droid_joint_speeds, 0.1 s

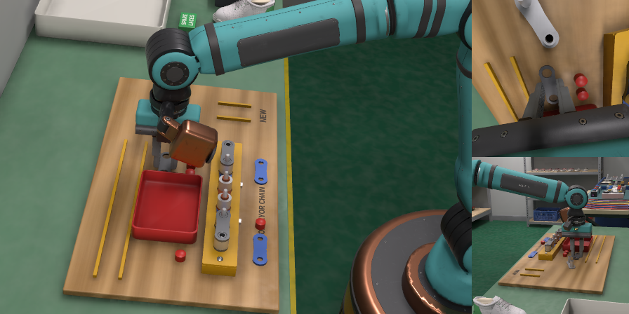R joints 11 12 92 0 75 -78, 765 -136 27, 0 0 -100, -92 39 0, 21. Camera 1132 930 972, -33 -70 -63, -93 35 10

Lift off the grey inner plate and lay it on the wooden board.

[0.00, 0.01, -0.01, 0.00, 0.01, 0.00, 0.69]
